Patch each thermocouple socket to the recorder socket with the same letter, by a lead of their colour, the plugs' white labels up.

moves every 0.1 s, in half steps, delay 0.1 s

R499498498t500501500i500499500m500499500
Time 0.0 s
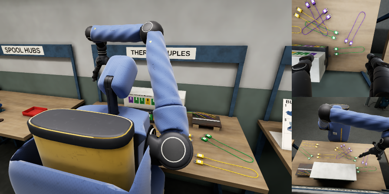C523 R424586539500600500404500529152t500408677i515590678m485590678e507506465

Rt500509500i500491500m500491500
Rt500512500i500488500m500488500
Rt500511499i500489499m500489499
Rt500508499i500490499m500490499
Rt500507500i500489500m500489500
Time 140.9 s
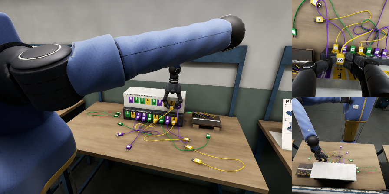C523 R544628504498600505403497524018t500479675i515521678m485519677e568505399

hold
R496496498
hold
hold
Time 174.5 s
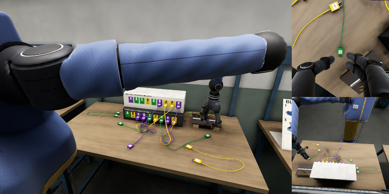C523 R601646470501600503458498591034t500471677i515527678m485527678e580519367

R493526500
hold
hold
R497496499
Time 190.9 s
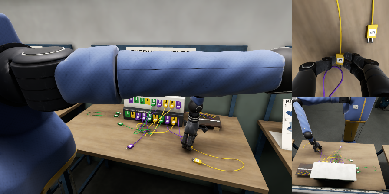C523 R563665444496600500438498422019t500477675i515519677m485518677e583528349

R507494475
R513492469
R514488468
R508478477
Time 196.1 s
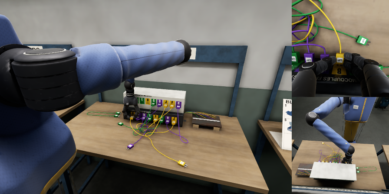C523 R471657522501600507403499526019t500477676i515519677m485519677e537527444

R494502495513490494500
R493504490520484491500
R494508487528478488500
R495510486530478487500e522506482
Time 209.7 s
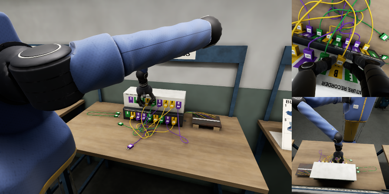C523 R500630519510594532401508507018t500479675i515520677m485518677e557505418

R499500498t500527487i500480492m500477490
R501498497
hold
hold
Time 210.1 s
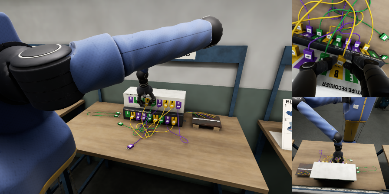C523 R500630519509594532400507507015t500480674i515518676m485518677e558505418

R503496498494490502500
R507492500488480501500
R508492502491482501500
R506496505496490501500
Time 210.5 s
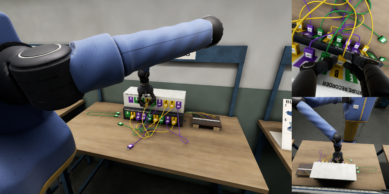C523 R501630519506595529400507499015t500481674i515518676m485519677e558504417

R505498511
R507498517500496500500
R506498520
R506498520
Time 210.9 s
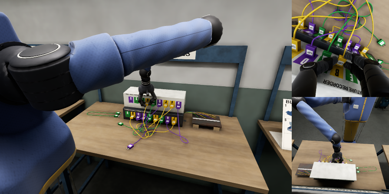C523 R502629520504596527400506494015t500482674i515519676m485520678e558504418

hold
hold
R501498504m500475490
R499498498t500517493i500484495m500481493
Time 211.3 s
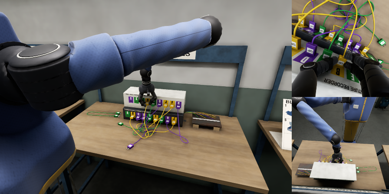C523 R502629521504596526400506493015t500483674i515519676m485520678e557505418

Rt500504499i500496499m500494498
R497496499t500494502i500504501m500503500
R497490499t500492503i500505502m500504501
R496484498t500489502i500507501m500506500
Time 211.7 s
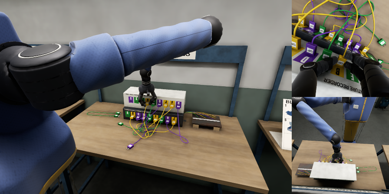C523 R502629521504596527400506493017t500481674i515520677m485521678e558504418

R494478487500496500500t500487503i500508501m500506500e505488489
R488476469498490501500t500487502m500504500e509486482
R480470446496482501500t500488502i500502500m500501500e517484469
R465466429493474500500i500499500e518484466
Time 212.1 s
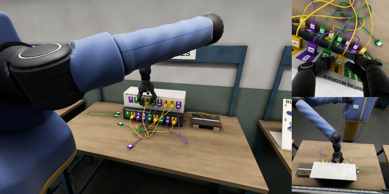C523 R501626519503596527401506490033t500472676i515528678m485527678e559502416

R443468428491468501500t500499500e508482480
R421476438488464501500t500505500e493482505
R397490464487460499500t500506499i500499500e471486542
R388506493487458499500e453492569
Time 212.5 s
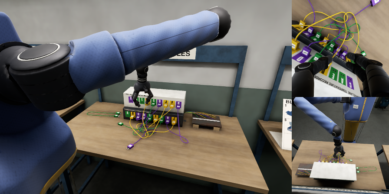C523 R490620504497598522405504468038t500467677i515528678m485527678e560497412

R387522515487458499500e436502590
R393532528489458498500e428508596
R402546531489458498500e424518594
R413556529491460497500
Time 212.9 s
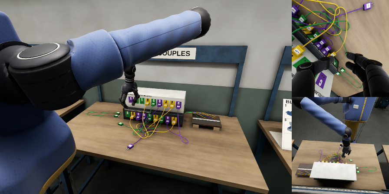C523 R468625506493599512419502441034t500471676i515527678m485527678e547496430

R426574522491464497500
R442584518492466496500
R464588511495470496500e448552555
R479576505498476497500e463544538
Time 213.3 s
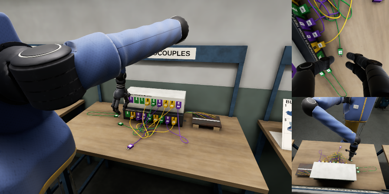C523 R453640511494600502438498421034t500471676i515527678m485527678e531504447

R491554501499486498500e480534521
R496536498e491528511
R499512498e501514502
Re498506501
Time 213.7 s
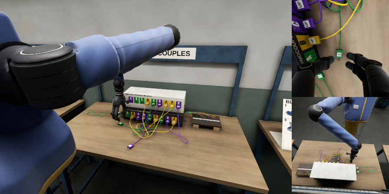C523 R450653512495600499448497415034t500471676i515527678m485527678e525510453

hold
hold
R498512501500502500500
R499530503
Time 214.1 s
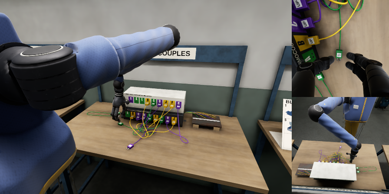C523 R450654512495600500448497415034t500471676i515527678m485527678e525511453

R499540503500502500500
R499538503
R497530499502502499500
R498522497t500504500i500495500m500496500
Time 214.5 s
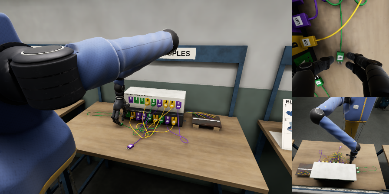C523 R451661513495600499447497415034t500471676i515527678m485527678e524516455

R499514498t500505500m500495500
R497508499i500494500m500495500
Rt500504500i500494500m500495500
Rt500505500m500495500
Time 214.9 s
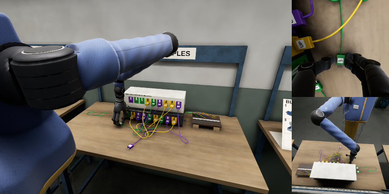C523 R451665513496600500446498416026t500475676i515523678m485523678e524519455

hold
Rt500511496i500491497m500492497
Rt500521491i500483493m500484493
Rt500525489i500480492m500481492
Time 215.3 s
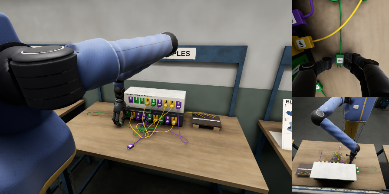C523 R451665513496600500446498416021t500476677i515520678m485520678e523519455

Rt500523490i500482493m500483493
R498502497i500481493m500482493
R498500497
R498490497498504501500
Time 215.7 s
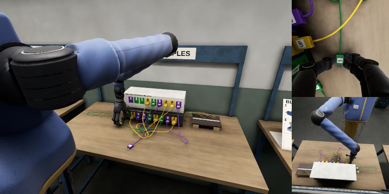C523 R451665513496600500446498416019t500478676i515519678m485519678e524519455

R498472497498510501500
R499444498500524500500e512474489
R503418498502540499500e519460482
R509396496502554499500e531454471
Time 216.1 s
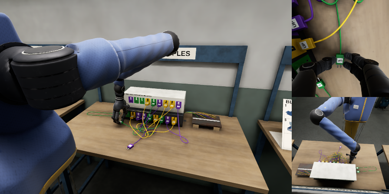C523 R451660513496600500439497421019t500478676i515519678m485519678e525516454

R520386494500560500500e540456463
R539386493500564500500e546452454
R556394490500568500500e548452447
R577408488500570500500
